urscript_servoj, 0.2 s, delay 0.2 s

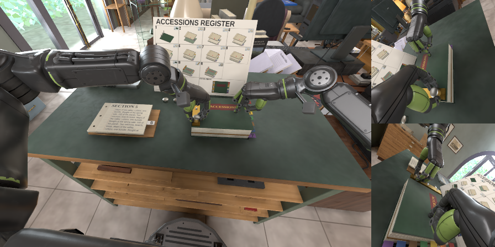R joints 65 50 -55 94 114 -62 -46, 497 -129 68, 7 35 -93, 19 92 35, 0, tips 21 44 80, 17 51 125, 6 44 75, -10 40 66, -20 34 61. L joints 101 36 -94 113 85 -55 24, 435 16 79, 0 0 -100, -55 83 0, 16, tips 15 -33 124, 24 -64 125, 6 -65 124, -10 -40 60, -21 -40 54. Torso joints 326. Base. Head 7 49. Camera 97 9 432, 65 8 -75, 12 -99 0
servoj([1.1274, 0.8733, -0.9640, 1.6443, 1.9848, -1.0775, -0.8067]) # right
rq_move(255) # right
set_thumb([0.021, 0.044, 0.080]) # right
set_index([0.017, 0.051, 0.125]) # right
set_middle([0.006, 0.044, 0.075]) # right
set_ring([-0.010, 0.040, 0.066]) # right
set_little([-0.020, 0.034, 0.061]) # right
servoj([1.7701, 0.6338, -1.6385, 1.9714, 1.4903, -0.9567, 0.4242]) # left
rq_move(212) # left
set_thumb([0.015, -0.033, 0.124]) # left
set_index([0.024, -0.064, 0.125]) # left
set_middle([0.006, -0.065, 0.124]) # left
set_ring([-0.010, -0.040, 0.060]) # left
set_little([-0.021, -0.040, 0.054]) # left
set_torso([0.326])
set_base([0.000, 0.000, 0.0000])
set_head([0.1204, 0.8517])

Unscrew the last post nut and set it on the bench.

servoj([1.1183, 0.8699, -0.9762, 1.6407, 1.9728, -1.0789, -0.8114]) # right
set_index([0.017, 0.048, 0.125]) # right
set_middle([0.006, 0.043, 0.074]) # right
servoj([1.8666, 0.4723, -1.7076, 2.0737, 1.1621, -1.3256, 1.4516]) # left
rq_move(250) # left
set_thumb([0.017, -0.051, 0.118]) # left
set_index([0.022, -0.055, 0.123]) # left
set_middle([0.006, -0.059, 0.122]) # left
set_ring([-0.010, -0.041, 0.056]) # left
set_little([-0.021, -0.041, 0.051]) # left
set_base([0.000, 0.000, -0.0002])
